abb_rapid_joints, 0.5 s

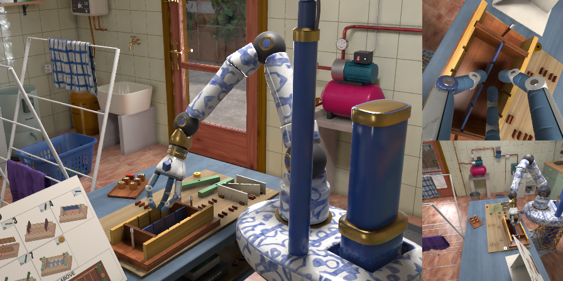R joints 22 31 60 126 6 26 14, 344 299 119, -11 50 -86, 98 22 0, 22, tips 0 -19 146, 16 9 146, -16 9 146. Torso joints 508. Base. Camera -812 1000 785, 75 -58 -33, -62 -78 -2
MoveAbsJ [21.8,31.2,60.1,126.5,5.6,25.9,14.4], vmax, fine, tool0;
g_MoveTo 21.8;
Set_thumb [0.0,-19.2,146.3];
Set_index [16.2,9.4,146.4];
Set_middle [-16.3,9.2,146.5];
Set_torso [507.7];
Set_base [0.0,0.0,0.0];

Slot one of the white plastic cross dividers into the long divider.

MoveAbsJ [30.7,22.8,59.4,126.6,10.4,36.0,19.3], vmax, fine, tool0;
g_MoveTo 21.7;
Set_thumb [0.0,-18.8,146.3];
Set_index [16.0,8.7,146.4];
Set_middle [-15.9,9.5,146.4];
